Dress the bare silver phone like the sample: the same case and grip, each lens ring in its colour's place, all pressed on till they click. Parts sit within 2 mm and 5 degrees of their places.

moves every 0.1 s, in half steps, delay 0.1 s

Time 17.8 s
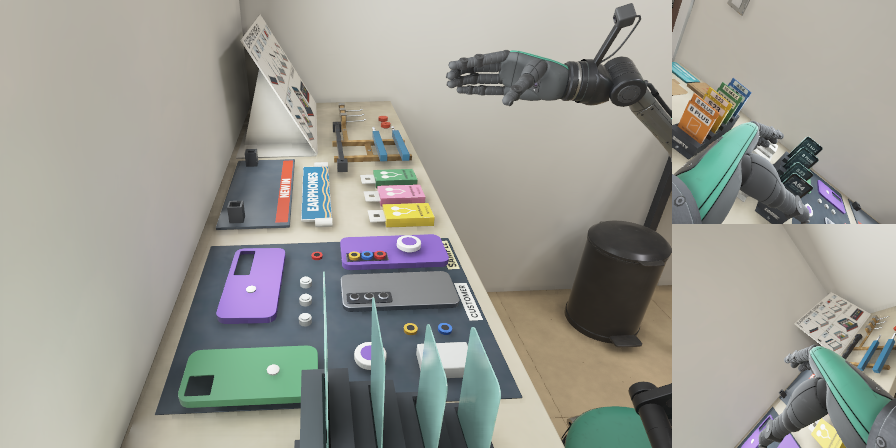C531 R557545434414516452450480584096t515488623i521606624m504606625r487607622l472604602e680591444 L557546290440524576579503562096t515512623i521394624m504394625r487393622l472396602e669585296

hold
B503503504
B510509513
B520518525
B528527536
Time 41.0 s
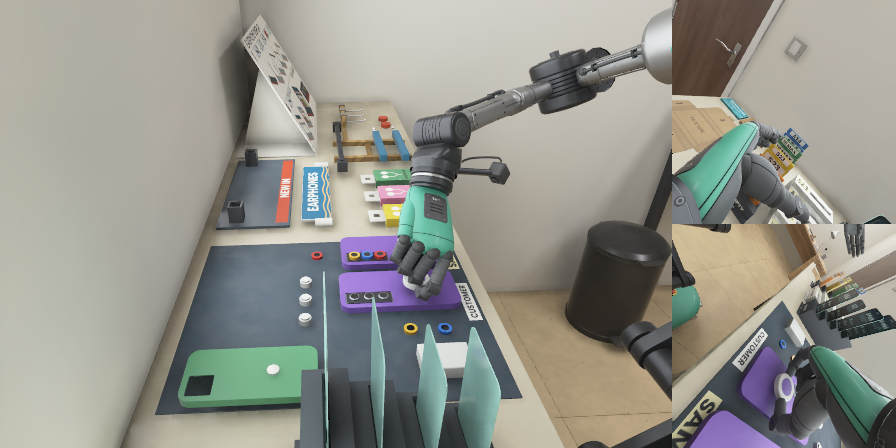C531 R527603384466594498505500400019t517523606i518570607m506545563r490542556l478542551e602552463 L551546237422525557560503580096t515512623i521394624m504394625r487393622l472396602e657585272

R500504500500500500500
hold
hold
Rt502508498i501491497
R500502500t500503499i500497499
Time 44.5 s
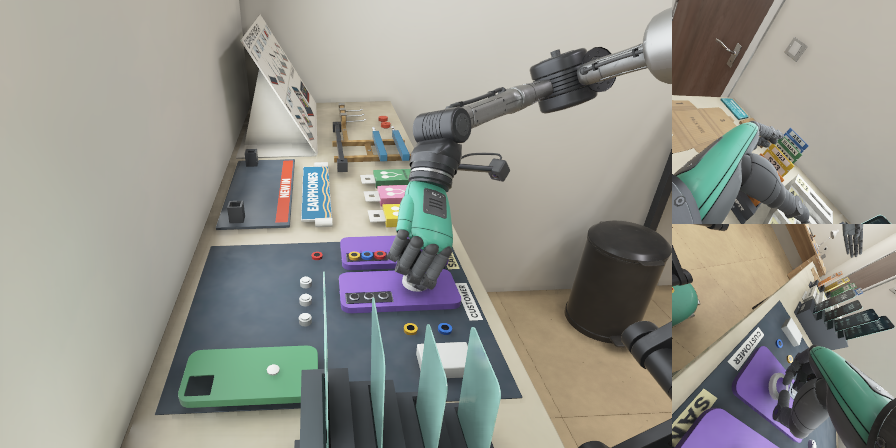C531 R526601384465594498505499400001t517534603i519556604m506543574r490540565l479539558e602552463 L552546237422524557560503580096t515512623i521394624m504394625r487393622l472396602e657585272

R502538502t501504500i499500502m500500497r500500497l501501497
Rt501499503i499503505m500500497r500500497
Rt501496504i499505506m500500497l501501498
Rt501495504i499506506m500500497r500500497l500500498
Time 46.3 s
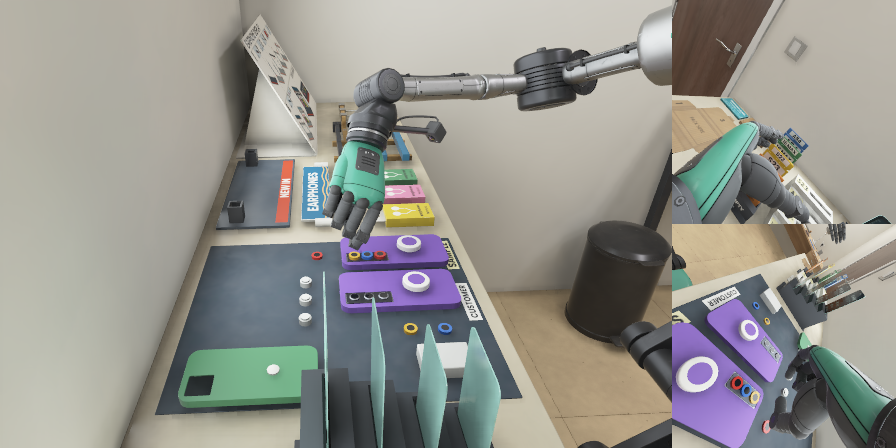C531 R503592400466594498503499400016t517525606i517569608m506543574r490541566l479540559e591550457 L551546237422525557560503580096t515512623i521394624m504394625r487393622l472396602e657586272

R450540530502502502500l500499500
R474542516
R492534506
R502520502
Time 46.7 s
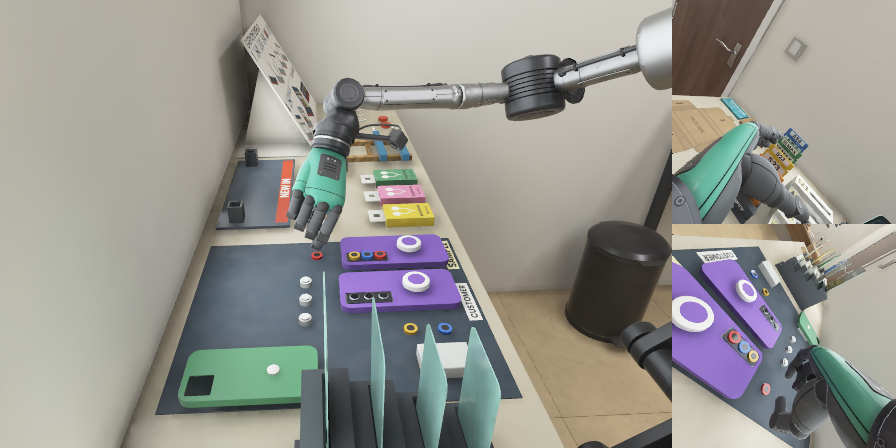C531 R491598407465594499502500400016t517525606i517569608m506543574r490541566l479539559e585552451 L551546237422525557560503580096t515512623i521394624m504394625r487393622l472396602e657586272

hold
hold
hold
hold
R500508500
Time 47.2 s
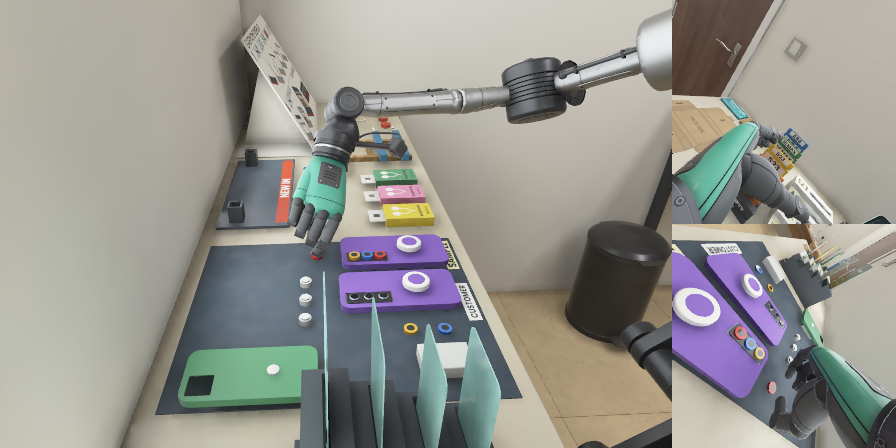C531 R492601407465594500502500400016t517525606i517569608m506543574r490541566l479539559e585553451 L551546237422525557560503580096t515512623i521394624m504394625r487393622l472396602e657586272

R500516500
R502522500
R502522500
R500520500
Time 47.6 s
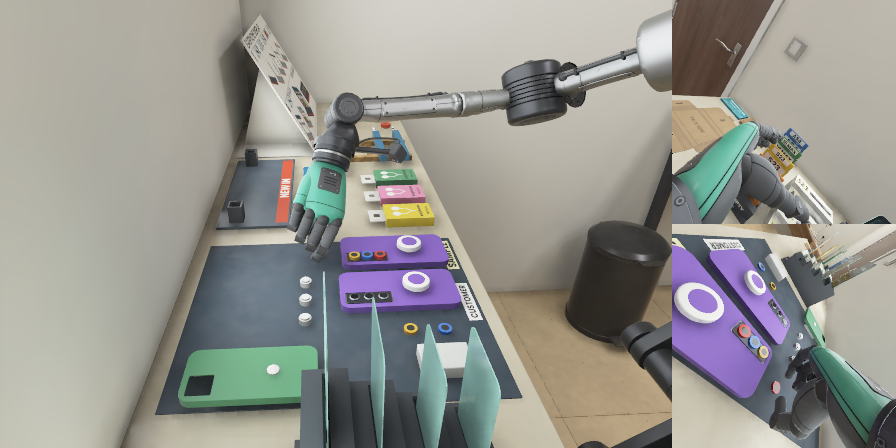C531 R492604407465594500502500400016t517525606i517569608m506543574r490541566l479539559e585554450 L551546237422525557560503580096t515512623i521394624m504394625r487393622l472396602e657586272

R500514500
hold
hold
R500504502t500503500i500497500
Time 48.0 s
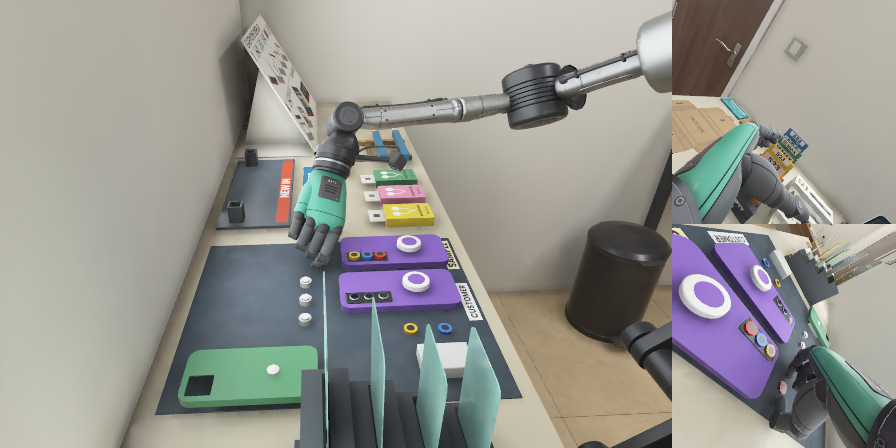C531 R492606407465594499502500400016t517525606i517569607m506543574r490541566l479539559e585555449 L551546237422524557560503580096t515512623i521394624m504394625r487393622l472396602e657586272

Rt501505500i501495500
hold
Ri500495501
Ri500495501
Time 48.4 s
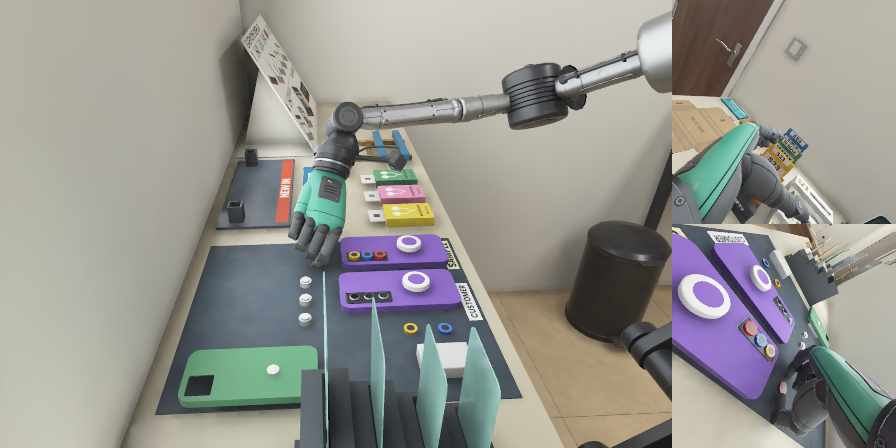C531 R492606407465594499502500400010t518529607i518566607m506543574r490541566l479539559e585555449 L551546237422524557560503580096t515512623i521394624m504394625r487393622l472396602e657586272

Rt500501500
Rt500502500i501495500
Rt500503500i501494500
Rt500503500
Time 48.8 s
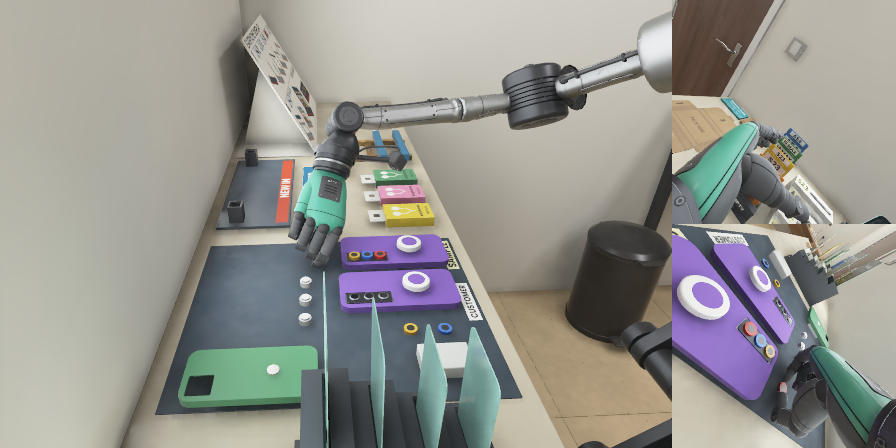C531 R492606407465594499502500400007t518531607i518562608m506543574r490541566l479539559e585555449 L551546237422524557560503580096t515512623i521394624m504394625r487393622l472396602e657586272

Rt500503500i501495500
Rt500499499i500499499
Rt500501498i500497498m500500498r500500499l500501499
R500504504t500502498i500496498m500500497r500500497l501500497
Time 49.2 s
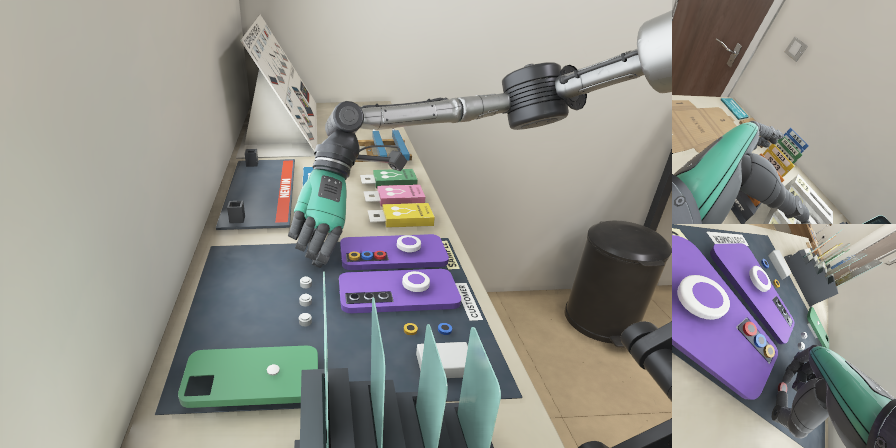C531 R492606407465594499502500400005t517532607i518560608m506543574r490541566l479539559e585555449 L551546237422524557560503580096t515512623i521394624m504394625r487393622l472396602e657586272

R500494502t501503499m500500497
R502482500m500500497r500500497l501500497
R508464492t500502499m500500497r500500497l500500498e504484516
R518452478t500501499i501498499m500500497l500501498
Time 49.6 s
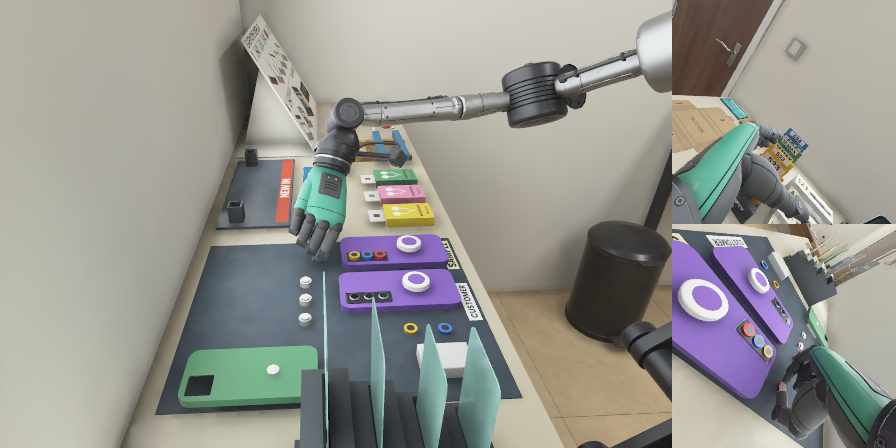C531 R492604407465594500502500400005t518532606i518560608m506543570r490540562l479539556e585554450 L551546237422525557560503580096t515512623i521394624m504394625r487393622l472396602e657586272

R540464454i500498499m500500497r500501498
R560484430l500501499
R570496420498498498500
R570500418
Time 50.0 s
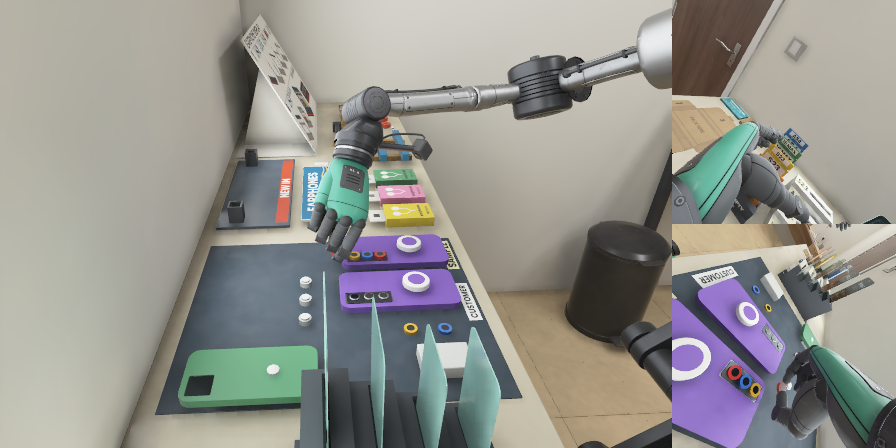C531 R501598396465594500502500400005t518532606i518560608m507543567r491541560l479540554e589552454 L551546237422524557560503580096t515512623i521394624m504394625r487393622l472396602e657586272

R564502424500498500500
R556504434500498500500
R538512456
R518518480
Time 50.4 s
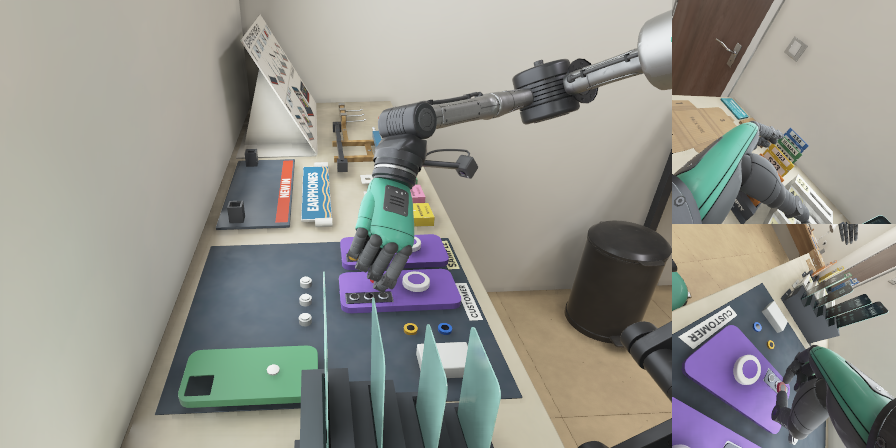C531 R514598380465594499504500400005t518532606i518560608m507543567r491541560l479540554e592554456 L551546237422524557560503580096t515512623i521394624m504394625r487393622l472396602e657586272

R506514494
R502506498500498500500
R500500500
hold
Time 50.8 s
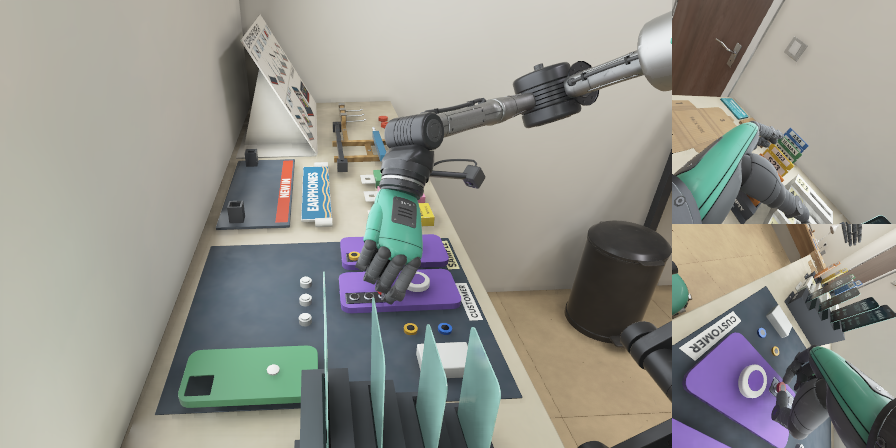C531 R515601379465594499504500400005t518532606i518560608m507543567r491541560l479540554e593556455 L551546237422525557560503580096t515512623i521394624m504394625r487393622l472396602e657586272

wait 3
R498504498
R498510496
R500514496
R500512500
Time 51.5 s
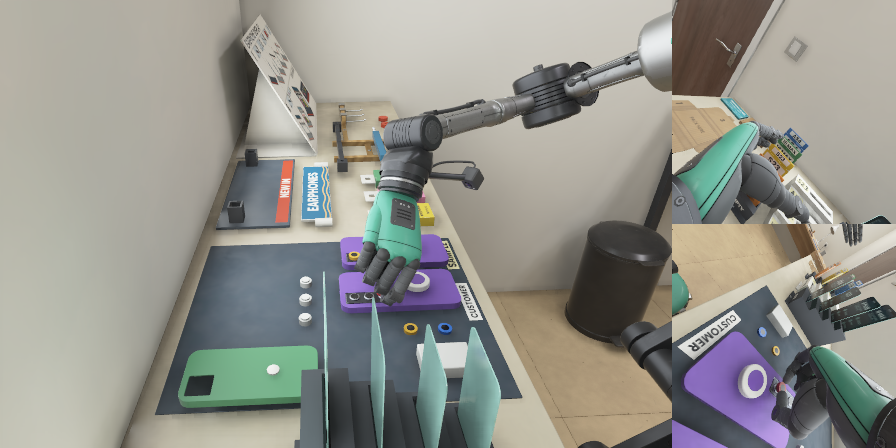C531 R515602378465594499504500400005t518532606i518560608m507543567r491541560l479540554e593556455 L551546237422525557560503580096t515512623i521394624m504394625r487393622l472396602e657586272

hold
hold
hold
Rt500500501i500499500
Rt500499500i500501500
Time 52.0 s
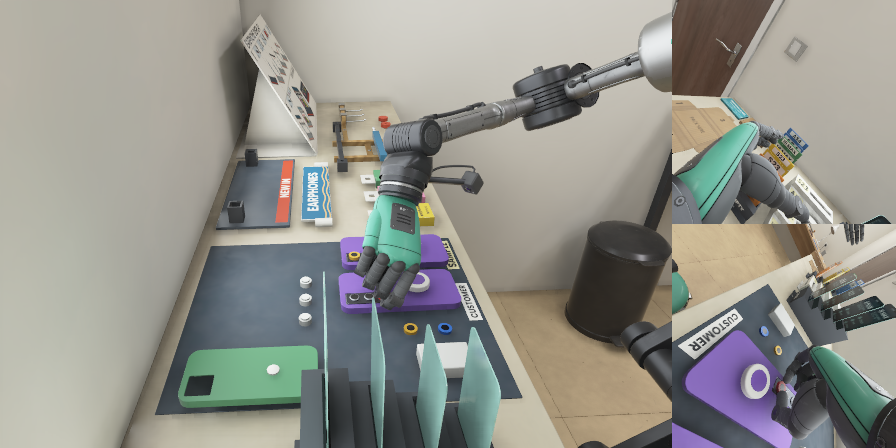C531 R515603378465594499504500400004t518532606i518560607m507543567r491541560l479540554e593557454 L551546237422524557560503580096t515512623i521394624m504394625r487393622l472396602e657586272

Rt500498500i500502500
Rt500497500i500503500
Rt500496500i500504500
Rt499494501i499507500m500500503r500500502l500500502
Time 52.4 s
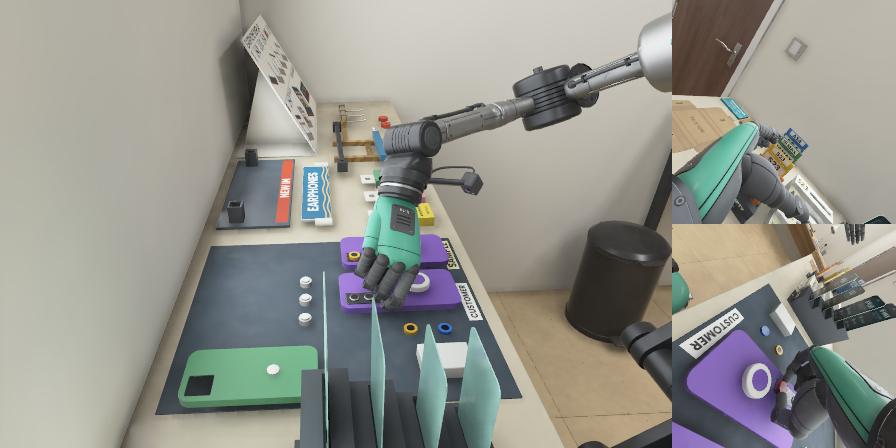C531 R515603378465594499504500400008t518530606i518562607m506543567r491541560l479540554e593557454 L551546237422525557560503580096t515512623i521394624m504394625r487393622l472396602e657586272

Rt499496500m500500505r500499503
Rm500500506r500499505
Rr500499503l500500502
R500496500
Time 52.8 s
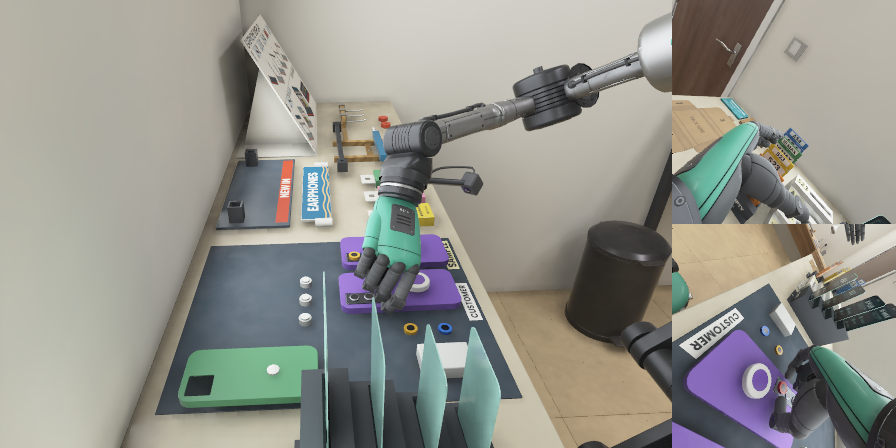C531 R515603378465594499504500400016t517525606i517568607m506543572r491540564l479540556e593557454 L551546237422525557560503580096t515512623i521394624m504394625r487393622l472396602e657586272

R500492500m500500501r499500501l500500502
R502484498500504500500
R504474496500510500500
R506474490500522500500r500500501l500499501
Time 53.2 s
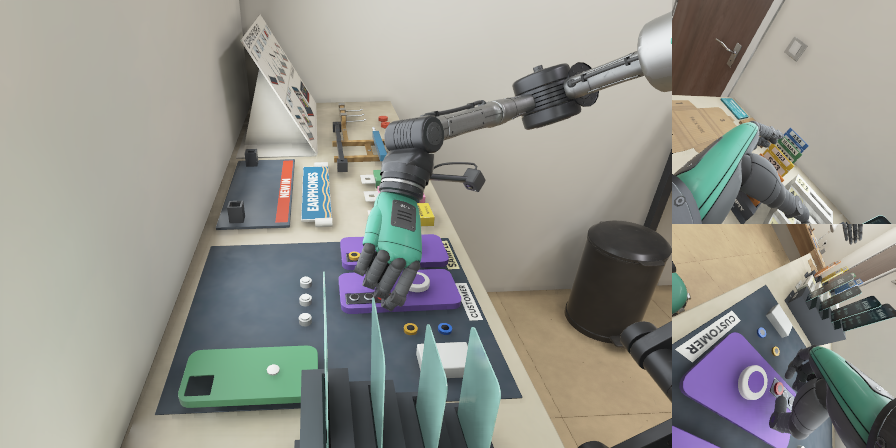C531 R515601378465594499502500400016t517525606i517568607m506543574r490540565l478540558e593556455 L551546237422525557560503580096t515512623i521394624m504394625r487393622l472396602e657586272

R510486482500536500500
R514496476500546500500
R516498474500552500500l501500501
R516498474500552500500
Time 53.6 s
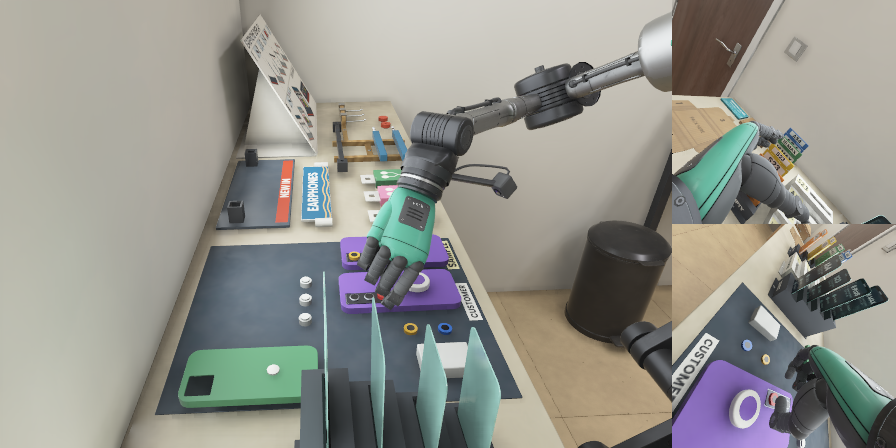C531 R517598375466594509475500403016t517525606i517568607m506543574r490540566l478539559e594557455 L551546237422525557560503580096t515512623i521394624m504394625r487393622l472396602e657586272

R514498474500552500500
R512500476500552500500
R512500476500552500500
R512500476500550500500
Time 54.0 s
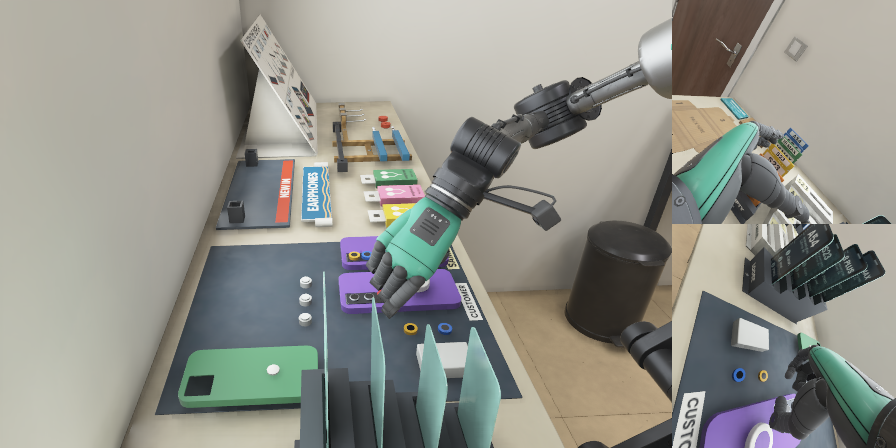C531 R521598370473594521440500420016t517525606i517568607m506543574r490540566l479539560e594563450 L551546237422525557560503580096t515512623i521394624m504394625r487393622l472396602e657586272

R512502478500546500500e488526456
R508506484500534500500
R504512492500520502500
R502516498500508500500
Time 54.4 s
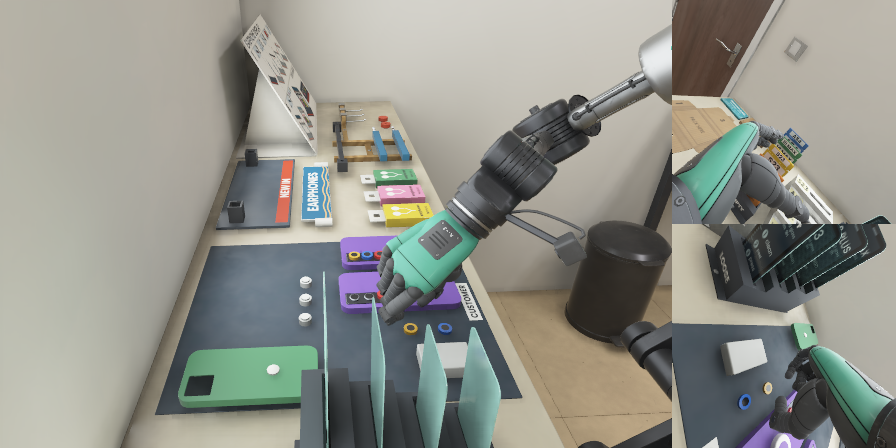C531 R523599366480594527420500441016t517525606i517568607m506543574r490540566l479539560e592569441 L551546237422525557560503580096t515512623i521394624m504394625r487393622l472396602e657585272

R502508500
hold
hold
R500500500
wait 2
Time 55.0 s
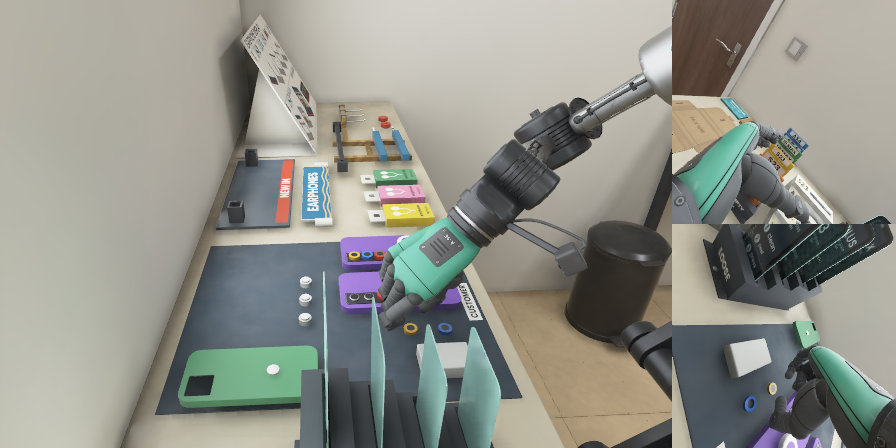C531 R523601366480594528418500442016t517525606i517568607m506543574r490540566l479539560e592570440 L551546237422525557560503580096t515512623i521394624m504394625r487393622l472396602e657585272

R500506500
R500514500502502500500
R502522500
R502522500
R502518500
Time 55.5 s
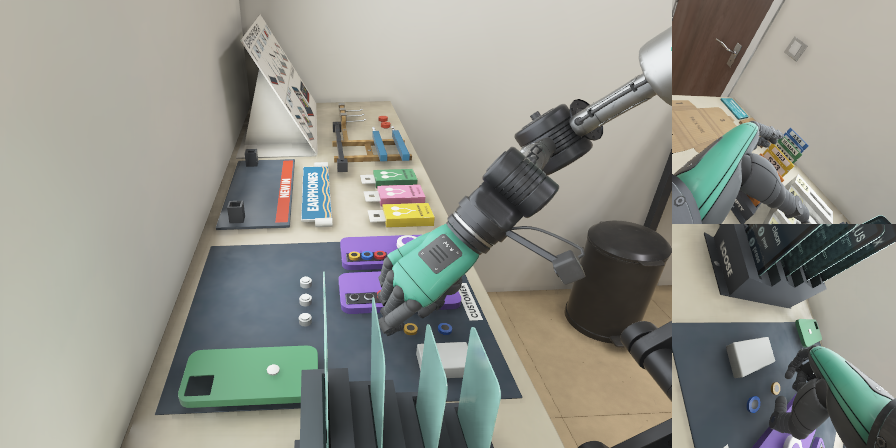C531 R523604366481594529418500443016t517525606i517568607m506543574r490540566l479539560e593571440 L551546237422525557560503580096t515512623i521394624m504394625r487393622l472396602e657585272

R500514502
hold
R500504502
R500504500500500500500i500501501
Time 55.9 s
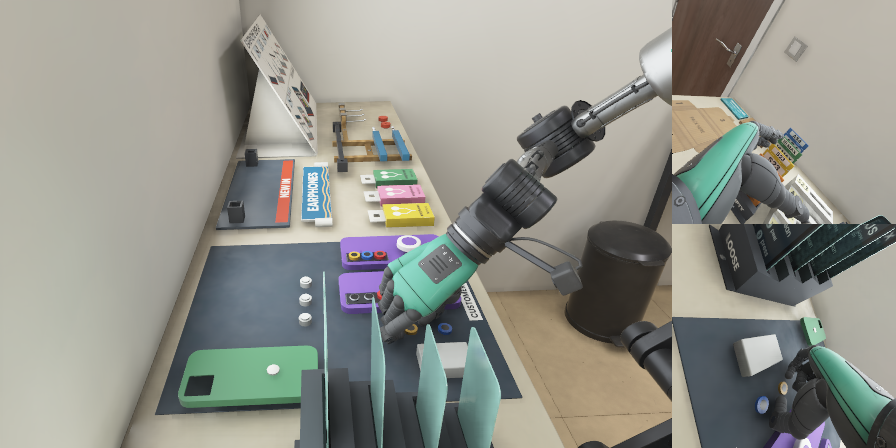C531 R523606366480594528418500443016t517525606i517568607m506543574r490540566l479539560e594571440 L551546237422524557560503580096t515512623i521394624m504394625r487393622l472396602e657585272

hold
Rt500503500i500499501
Rt500505500i500496501
hold
Ri500496501
Ri501495500
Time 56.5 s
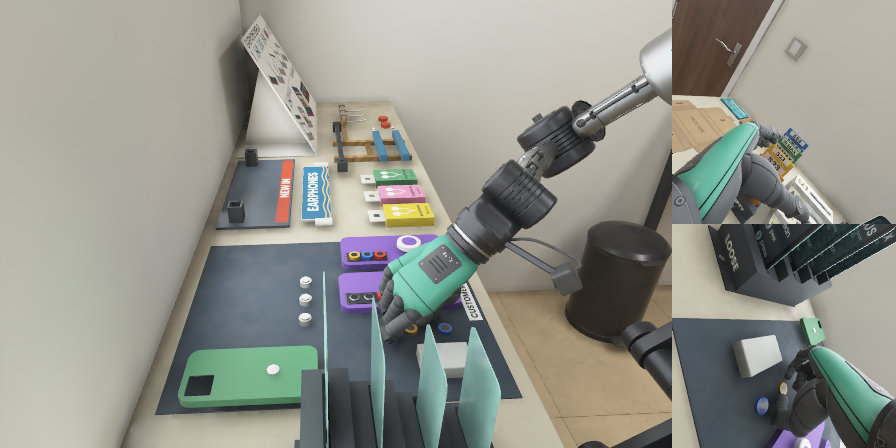C531 R523606365480594528418499443011t517529606i517567607m506543574r490540566l479539560e594571440 L551546237422524557560503580096t515512623i521394624m504394625r487393622l472396602e657585272

Rt501501500
Rt501502500i501495500
Rt500503500i500495500
hold
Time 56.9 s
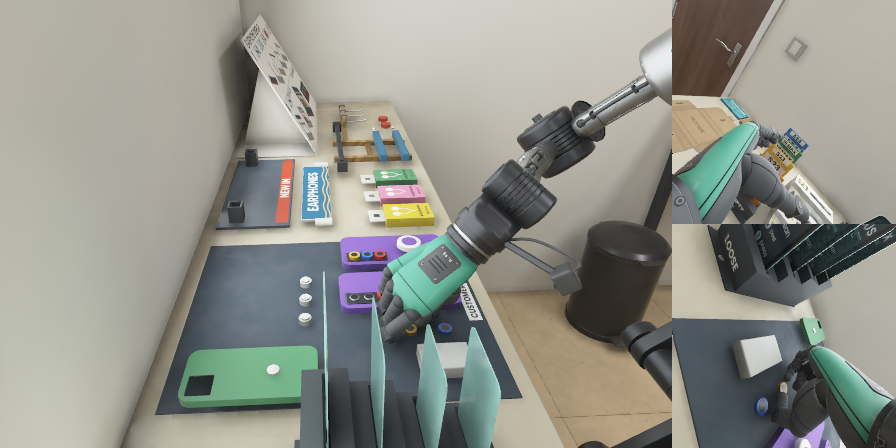C531 R523606365480594528418499443007t518531606i518563607m506543574r490540566l479539560e594571440 L551546237422524557560503580096t515512623i521394624m504394625r487393622l472396602e657585272

Rt500503500i500496501
Rt500499500i500499500
Rt501501499i501497499m500500498r500500498l500500498
R502504504t501502498m500500497r500500497
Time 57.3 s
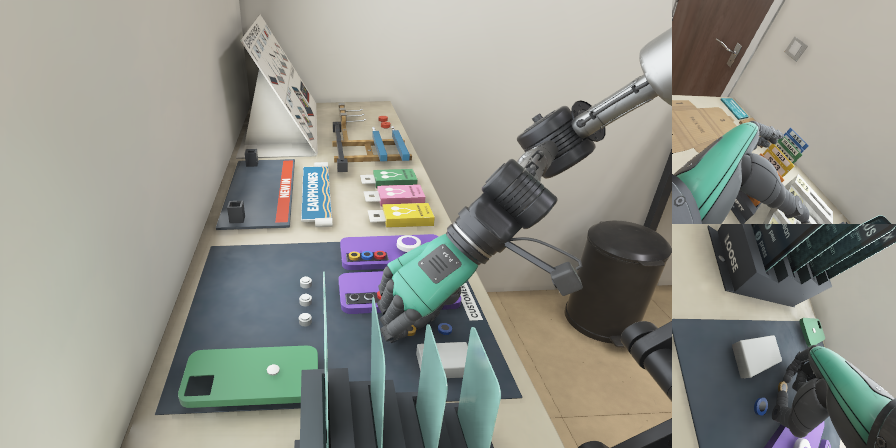C531 R523606365480594528418499443005t517533607i518561608m507543574r490540566l479539560e594571440 L551546237422524557560503580096t515512623i521394624m504394625r487393622l472396602e657585272

R502496502i501496499m500500497l500500497
R502486502t500503499m500500497r500500497
R498466504500494500500m500500497r500500497l501500498
R490452508500488500500t500501499i500498499m500500497l500500498
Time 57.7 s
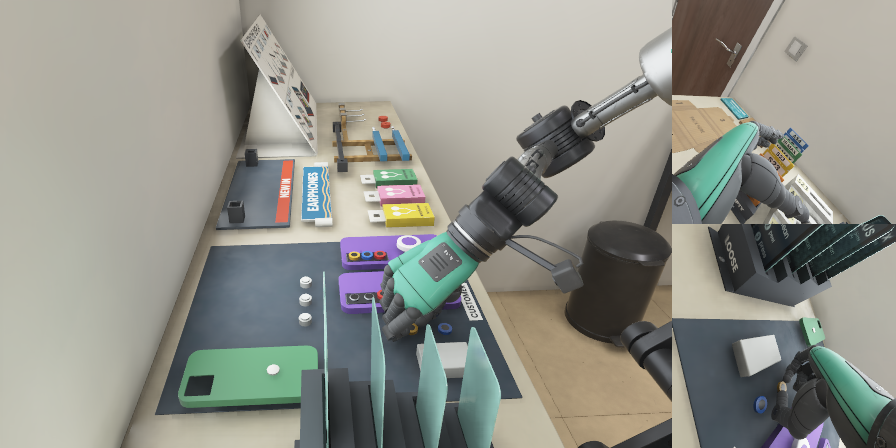C531 R523605366480594528418500443004t518533606i519560608m507543570r490540563l479540557e593571440 L551546237422525557560503580096t515512623i521394624m504394625r487393622l472396602e657585272

R478462516500472500500r500501498
R468482524500458500500l500501499
R462496530500450500500
R460498532500448500500
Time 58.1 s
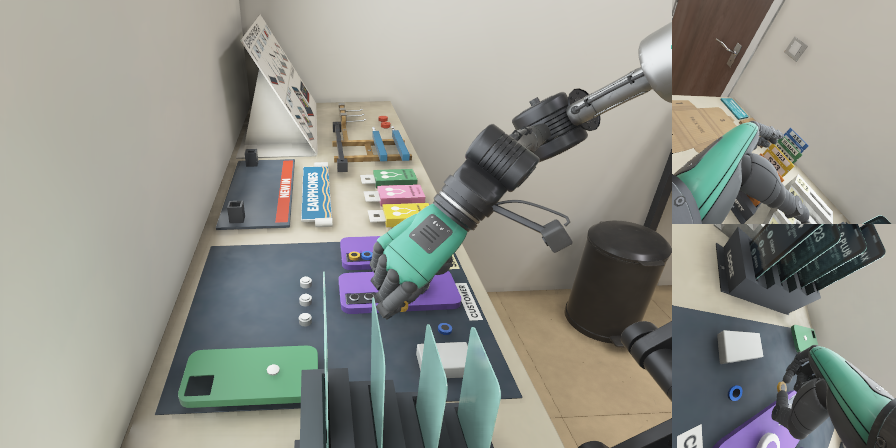C531 R519598369475594524430500428004t518533606i518560608m507543568r490541561l478540555e592565445 L551546237422524557560503580096t515512623i521394624m504394625r487393622l472396602e657585272

R460498532498448500500t500502500
R462500530498450498500t500503499i501497498m500501500r500501499
R464502528498454500500i501496498m500501499l500500499
R468502526498460500500t500504498m500501498r500501498
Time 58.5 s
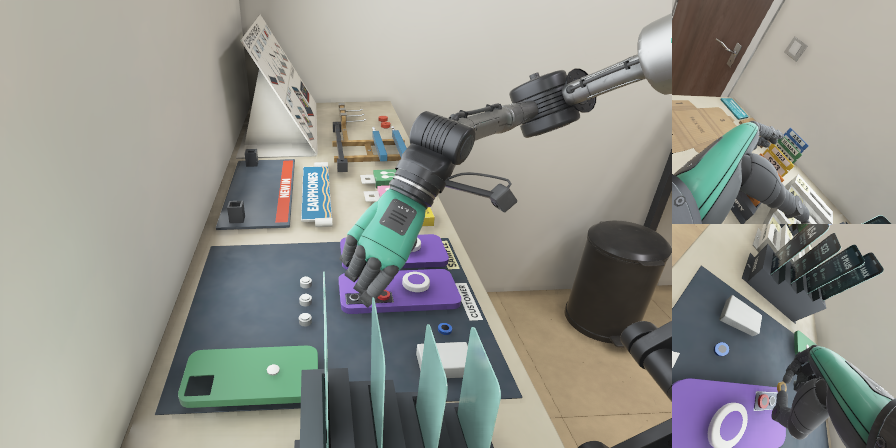C531 R510598375468594513462501407005t518533606i518560607m507543567r490541560l479541555e591558452 L551546237422524557560503580096t515512623i521394624m504394625r487393622l472396602e657585272

R478508516500472500500l500500498
R490512508500486500500m500500498r500501498
R498510502500494500500t500503499
Rt500502499i500497499m500500501r499500500
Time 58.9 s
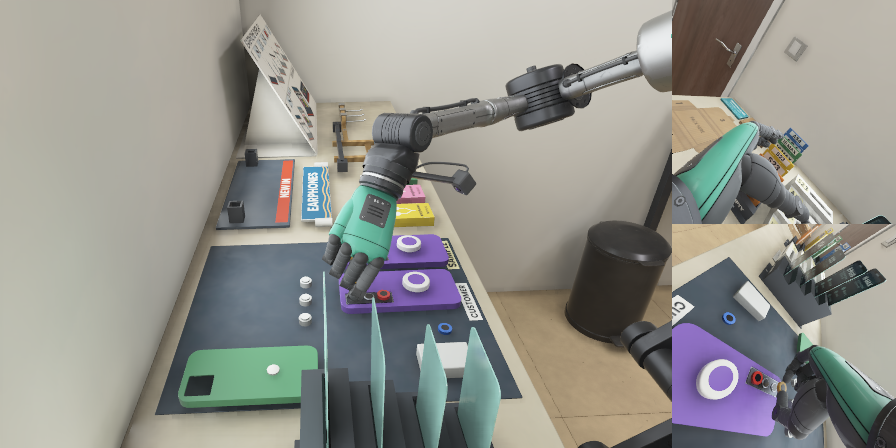C531 R505600379466594506482500402005t518533606i519560607m507544566r490542558l478541553e589556451 L551546237422525557560503580096t515512623i521394624m504394625r487393622l472396602e657585272

Rr500499501l501500501
Rm500500502r500499502
R500500500l500500502
hold
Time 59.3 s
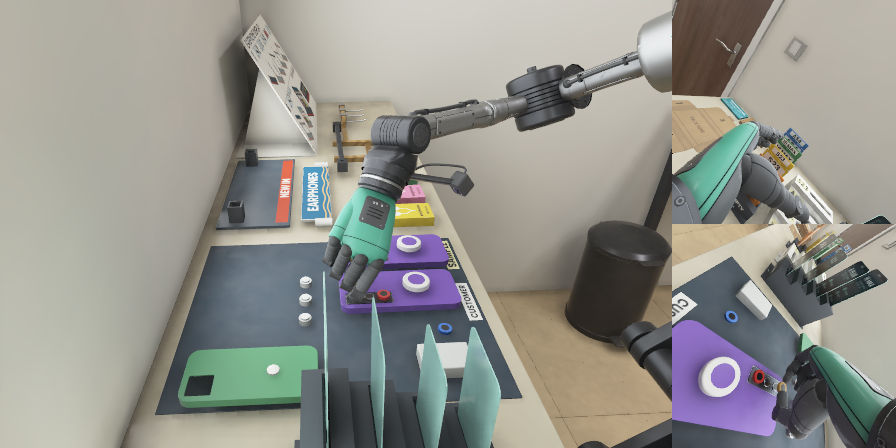C531 R505600379466594506483500401005t518533606i518560608m507544567r490541559l479541553e589556451 L551546237422525557560503580096t515512623i521394624m504394625r487393622l472396602e657585272

hold
R500508498
R500516494
R500518496
R500514498
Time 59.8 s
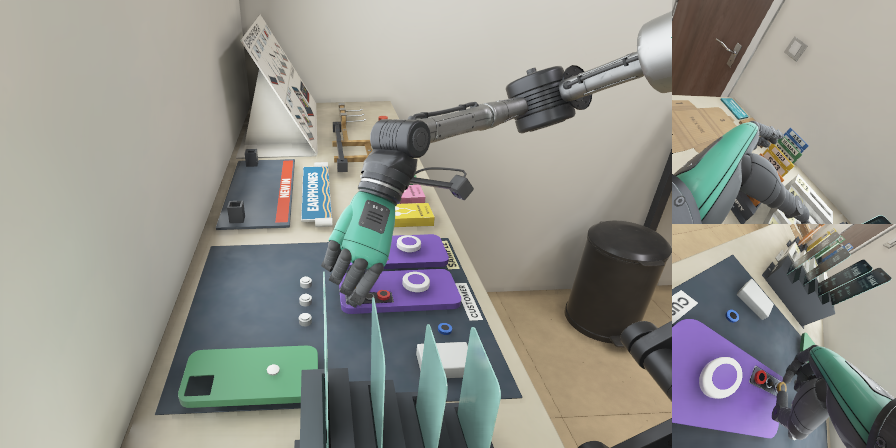C531 R505602378466594506483500401005t518533606i518560608m507544567r490541560l478541555e589557451 L551546237422525557560503580096t515512623i521394624m504394625r487393622l472396602e657585272

hold
hold
R500506500
Rt500503499l501500500
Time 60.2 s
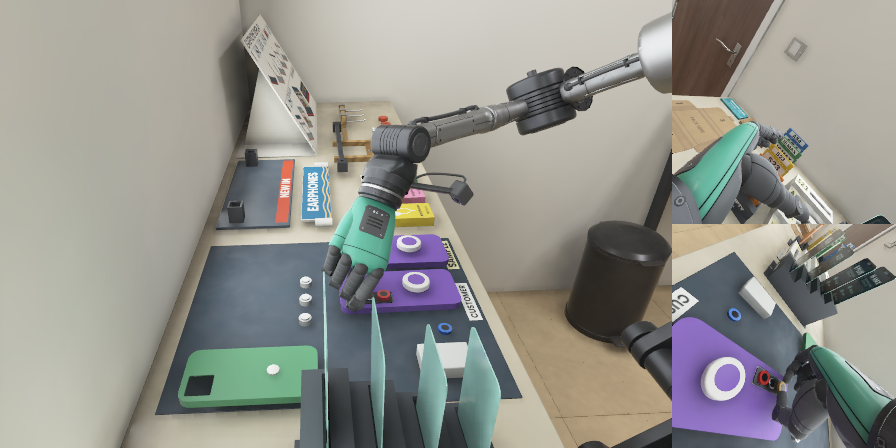C531 R505603378466594506483500401005t518533606i518560607m507544567r490541560l478541555e589557450 L551546237422524557560503580096t515512623i521394624m504394625r487393622l472396602e657585272

Rt500502499
Rt500501500i500499500l501500500
Rt500499500i500501500l499500500
Rt500498500
Rt500497500i500503500
Rt500497500
Rt500494500i499507500m500500501r500500501l501500501
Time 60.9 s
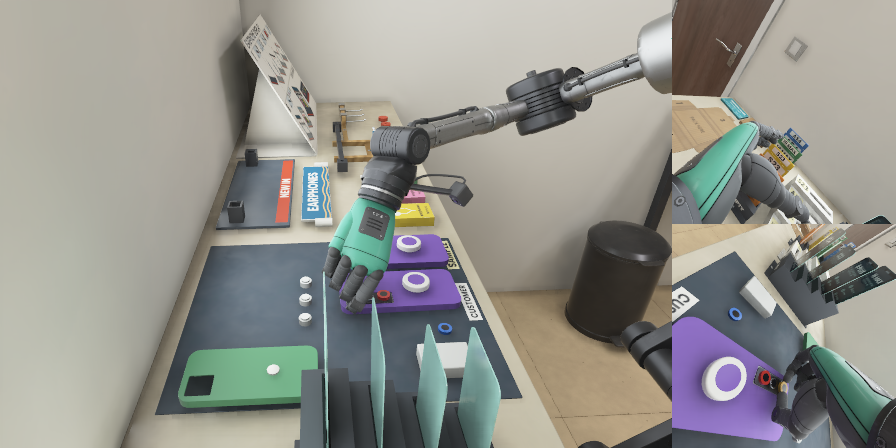C531 R505604378466594506483500401007t517531606i518561607m507544567r490541560l477540554e589557450 L551546237422525557560503580096t515512623i521394624m504394625r487393622l472396602e657585272

R500498500i499508500m500499504r500499503l501500502
Ri499508501m500499505r500499504
Rm500500505r500499504l500500502
Ri500500501r500500502l500500502
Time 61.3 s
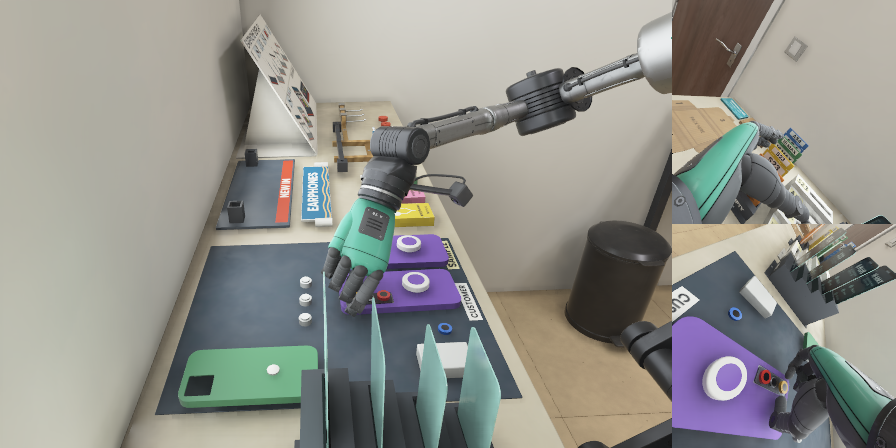C531 R505604378466594506483500401016t517525606i517569607m507543570r490541562l478540556e589557450 L551546237422525557560503580096t515512623i521394624m504394625r487393622l472396602e657585272

R500496500m500500502r500500502
R502490500i500498500
R506476498500506500500
R514468494500514500500r500500501l501499501
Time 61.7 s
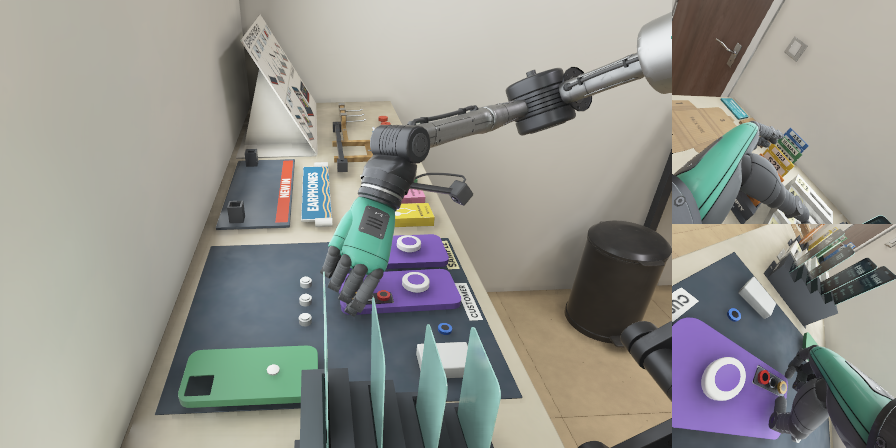C531 R505603378466594506483500401017t517525606i517569608m507544574r490540565l478540558e589557450 L551546237422525557560503580096t515512623i521394624m504394625r487393622l472396602e657585272

R530476486500530500500m500500501
R546492480500544500500
R552498476500550500500l500499501
R552498476500552500500
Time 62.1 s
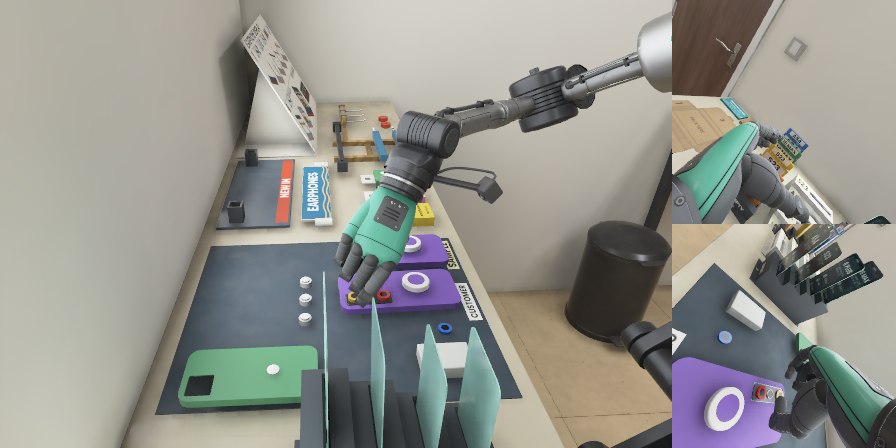C531 R511598375468594513463500407016t517525606i517569608m507543574r490540566l479539559e591557453 L551546237422525557560503580096t515512623i521394624m504394625r487393622l472396602e657585272

R552500476500552500500
R552500476500552500500
R550498476500552500500
R548498476500552500500
